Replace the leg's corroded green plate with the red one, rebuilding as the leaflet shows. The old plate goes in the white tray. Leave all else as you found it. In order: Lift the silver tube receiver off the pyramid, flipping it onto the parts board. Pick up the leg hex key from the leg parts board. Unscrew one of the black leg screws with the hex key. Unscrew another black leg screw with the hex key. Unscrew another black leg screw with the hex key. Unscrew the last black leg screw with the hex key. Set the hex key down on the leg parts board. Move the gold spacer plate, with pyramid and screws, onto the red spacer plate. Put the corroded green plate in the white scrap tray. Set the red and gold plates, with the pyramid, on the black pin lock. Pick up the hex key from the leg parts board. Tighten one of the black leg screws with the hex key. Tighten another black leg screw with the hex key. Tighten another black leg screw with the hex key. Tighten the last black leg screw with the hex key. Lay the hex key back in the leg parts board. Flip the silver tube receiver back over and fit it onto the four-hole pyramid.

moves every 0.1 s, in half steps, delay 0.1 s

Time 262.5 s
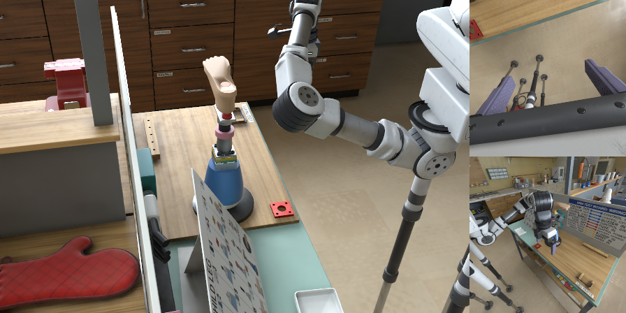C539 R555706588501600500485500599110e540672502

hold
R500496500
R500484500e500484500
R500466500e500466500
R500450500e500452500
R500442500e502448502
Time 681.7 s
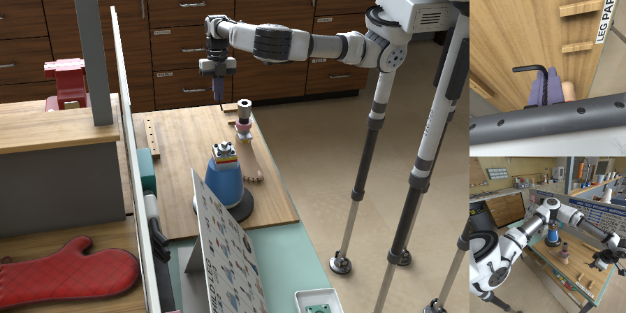C539 R503751630508590458597503525004e528668575

R581556524453506482500e470542612
R550556515472504488500
R525554507487502495500
R508536502
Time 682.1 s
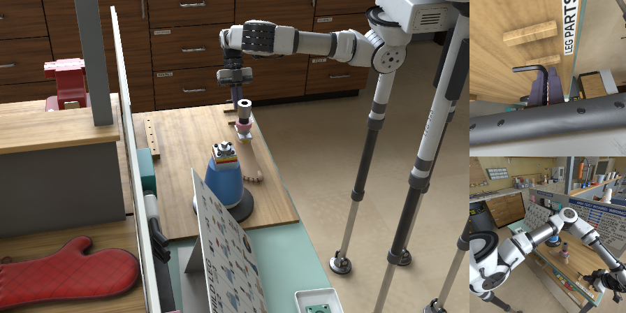C539 R515763633513577437598500521004e523676591

R502514500500500500500
hold
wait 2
R500502500500500500509
R500506502
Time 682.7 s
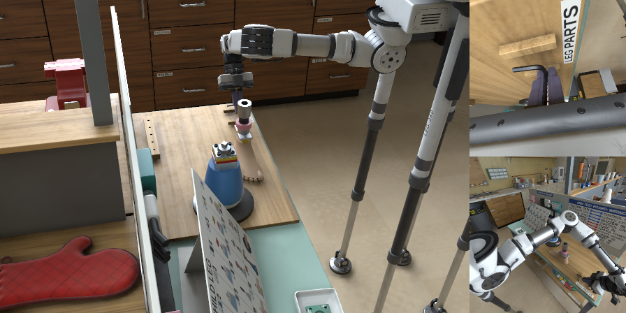C539 R515764633514577438598500521004e523677591

R500510502
R500512500
R500512498
R500512500
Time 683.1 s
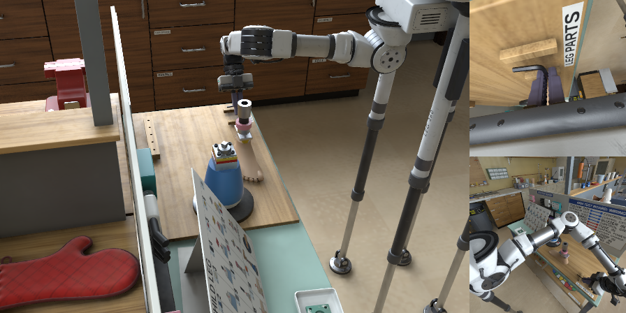C539 R515766633514577437598500521005e523679591

R500512500
R500512500
R500512500
R500514500
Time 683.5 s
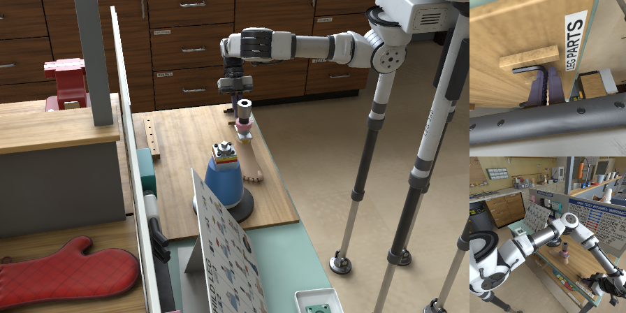C539 R515768633514577437598500521005e523680592

R500500500
hold
hold
hold
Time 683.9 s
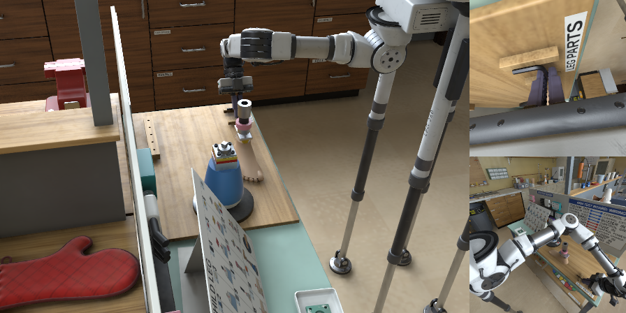C539 R515768633514577437598500521005e523680592

hold
hold
R500500500500500500517
hold
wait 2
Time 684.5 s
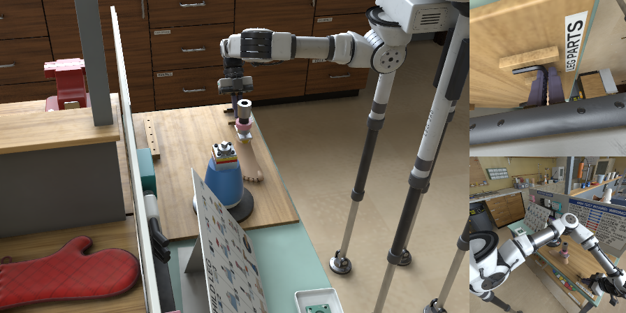C539 R515768633514577437598500521008e523680591

hold
hold
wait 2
R497480516
R493458531e500474527
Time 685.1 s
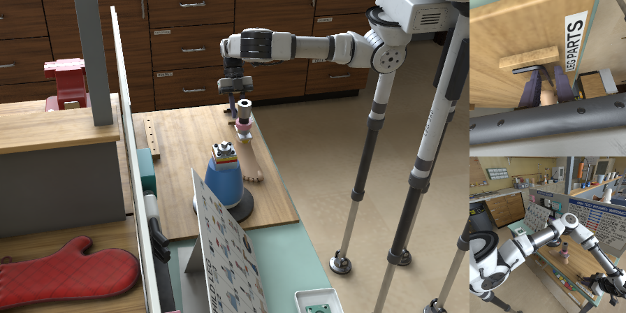C539 R515768633514577437598500521022e523680592

R492430537e505440536
R494416529e509430526
R496416518e510438510
R498434510
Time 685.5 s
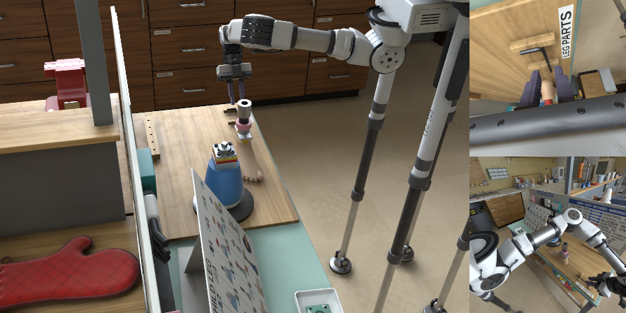C539 R514752640513577438598500521022e524668597

R499462504
R500486500
hold
hold
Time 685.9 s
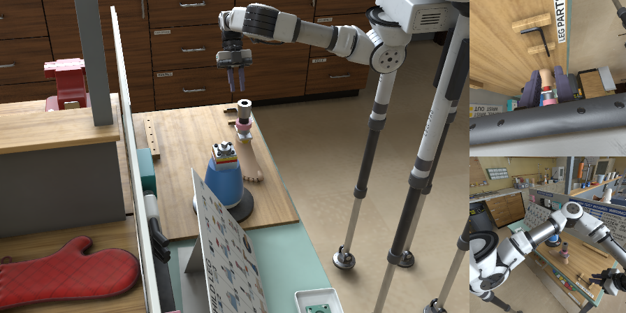C539 R513747640513577438598500521022e525665596

hold
B498502500
B493508500
B484517500
B476526500
